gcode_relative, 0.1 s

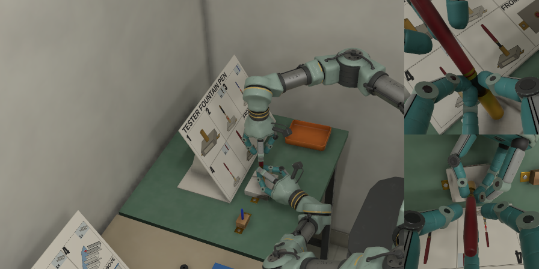R 571 -193 977, 0 0 -100, 52 85 0, 26, tips 0 -21 146, 18 11 146, -18 10 147. L 568 -186 903, 92 -38 0, -38 -92 0, 4, tips 0 16 145, 5 -5 144, -4 -4 142. Base. Camera 15 921 2166, 42 -62 -66, -86 -49 -9

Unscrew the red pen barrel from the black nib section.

T1 G91 G1 X0.7 Y-0.2 Z-0.5 A0.0 B0.1 C-0.4 S25.6
T2 G91 G1 X0.0 Y0.0 Z0.0 A0.0 B0.0 C0.0 S26.4
